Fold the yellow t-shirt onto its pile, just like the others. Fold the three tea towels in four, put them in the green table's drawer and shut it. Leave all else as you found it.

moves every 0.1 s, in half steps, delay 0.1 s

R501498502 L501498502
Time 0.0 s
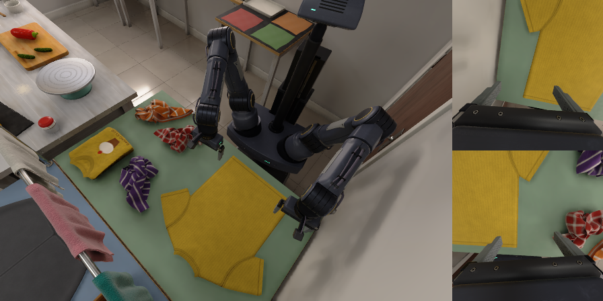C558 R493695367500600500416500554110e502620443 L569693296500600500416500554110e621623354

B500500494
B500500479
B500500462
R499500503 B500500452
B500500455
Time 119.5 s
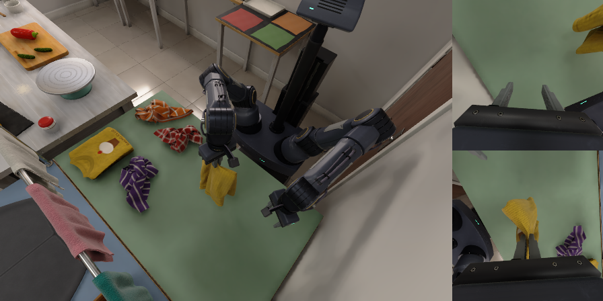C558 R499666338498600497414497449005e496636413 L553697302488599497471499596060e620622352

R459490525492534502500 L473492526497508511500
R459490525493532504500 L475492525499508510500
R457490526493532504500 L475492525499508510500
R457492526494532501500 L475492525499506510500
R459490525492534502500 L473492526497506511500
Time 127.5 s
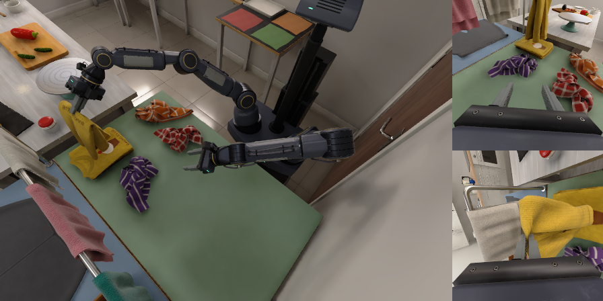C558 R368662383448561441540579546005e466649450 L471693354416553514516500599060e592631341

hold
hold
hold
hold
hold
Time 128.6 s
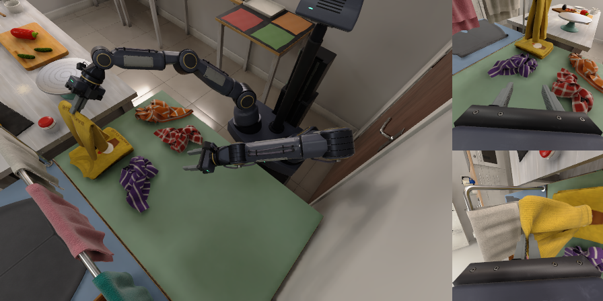C558 R368662383448561441540579546005e466649450 L471693354416553514516500599060e592631341

R537496493506500494500 L528496485499500498500
R573494488512500489500 L555494470500502496500
R596490484516500487500 L571492464499502494500
R594494485516500484500 L568494466499502494500
R589498488516500484500 L566496467498502492500
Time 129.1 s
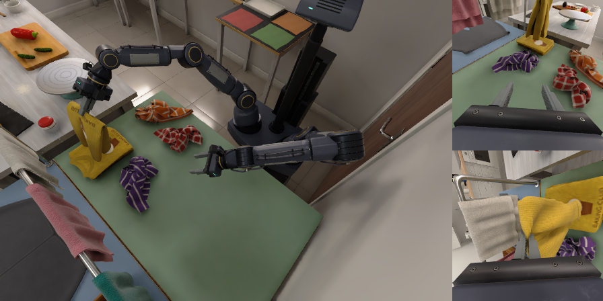C558 R381662381452570446546572552005e475639453 L482692348418556514517500599060e604631338

R588498486516500484500 L565494465498502492500
R591496483516500484500 L566492467499502494500
R592498480516500484500 L568494466499504494500
R591500478516500487500 L567496464498504492500
R585504477516500487500e518486490 L565494465498502492500
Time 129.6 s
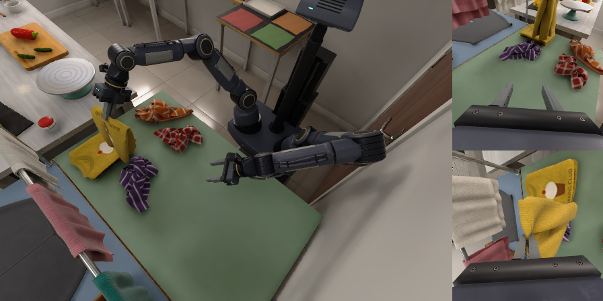C558 R404662377463582457554557562004e484631452 L498691339422561515519500598060e619630339

R586504474515500485500e510490485 L566494467499502494500
R585506472515500485500 L566494467499502494500
R587506471516500487500 L566494467499502494500
R585506472516500487500 L566494467498502492500
R587506471516500484500 L566498467500502491500
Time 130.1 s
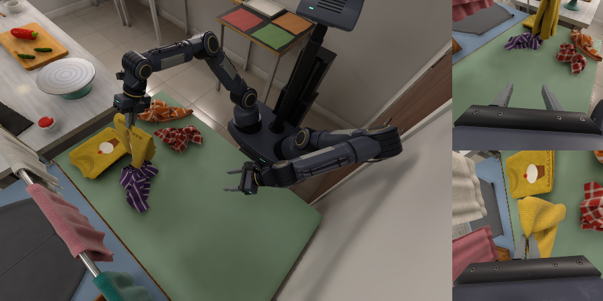C558 R425664370472591469560541568004e488629448 L515690330426566515521500598060e631628345

R585508472516500484500 L564500467498502492500
R586508469515500485500 L564504467499504494500
R584508470516498487500 L565506469499506494500
R583506469516498487500 L566508471499510494500
R581508465514500488500 L567510473497514495500
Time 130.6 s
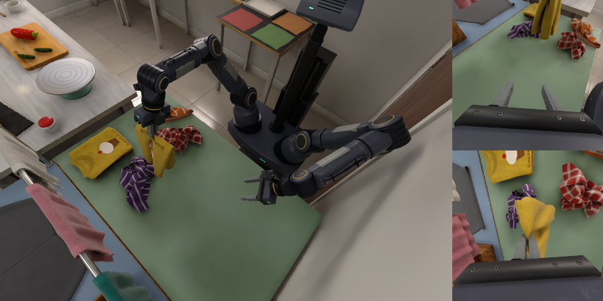C558 R447666362484597482564524573004e490628439 L531691322431571517525500597060e636627351

R579508462511500487500 L567514473498516496500
R578508460510500490500e503512455 L565516474498516496500
R577508458509500491500 L564520475497518495500
R575510457508500493500 L565522476499518494500
R575510457509500491500 L566524475499516494500
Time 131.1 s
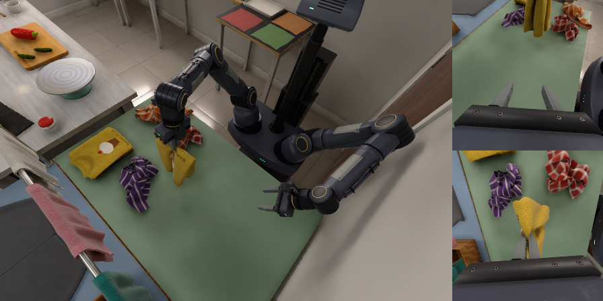C558 R467668351493599492566511575004e492630428 L548695315437574526539501592060e640628350

R573510458509500491500 L565522476497516495500
R575510457509500491500 L565522476498518496500
R571510459508500493500 L563522477498516496500
R549506473 L546516484501510497500
R528500485502500499500
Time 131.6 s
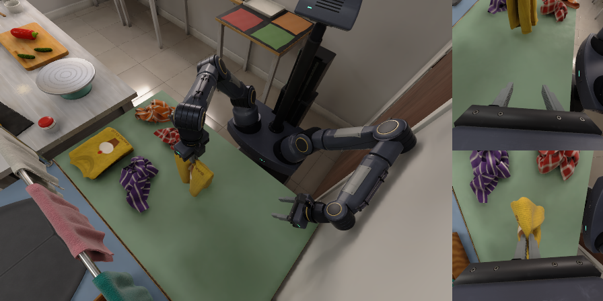C558 R483671341500600499566501575004e497634415 L563700309445577532551501586060e643631348

L512504496
hold
hold
hold
R510496497
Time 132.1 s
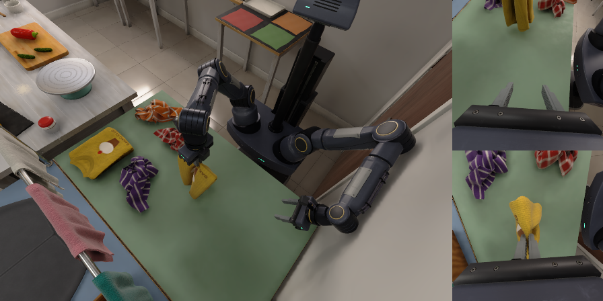C558 R485672340500600499566500575004e497634414 L564701309446577533552500585060e644632348

R512496496
R512496496
hold
hold
hold
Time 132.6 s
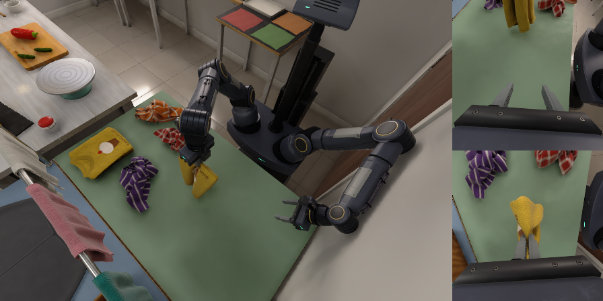C558 R485671340500600499566500575004e498634414 L564701309446577533552500585060e644632348

hold
hold
hold
hold
hold
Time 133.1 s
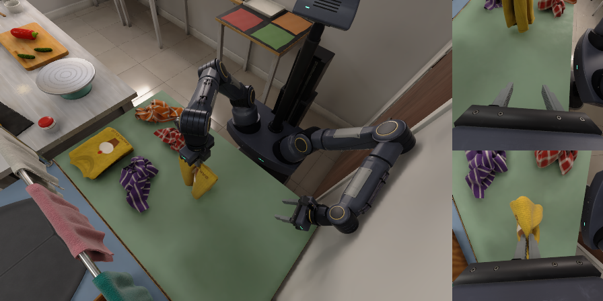C558 R485671340500600499566500575004e498634414 L564701309446577533552500585060e644632348

L494506506496494493500
L479508511490490482500
L466504516487488475500
L501500502500500500500
hold
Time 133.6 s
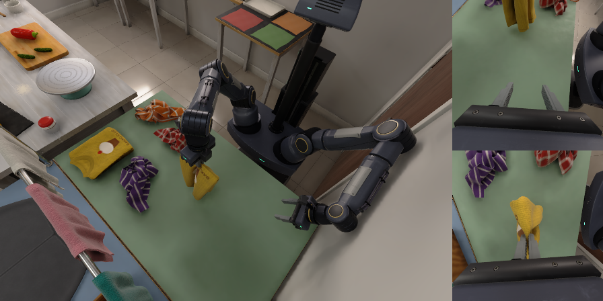C558 R486671339500600500566500575004e498634414 L564701309446578532551500586060e643631349

L502502499
hold
hold
hold
hold
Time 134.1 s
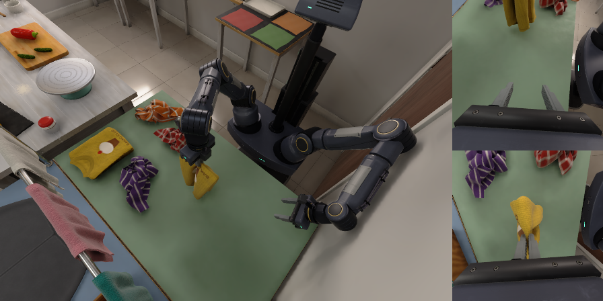C558 R486671340500600499566501575004e498634414 L563701310447579531551500586060e643631348

Le490496503
Le477488508
Le471482513
Le473482513
Le476484511
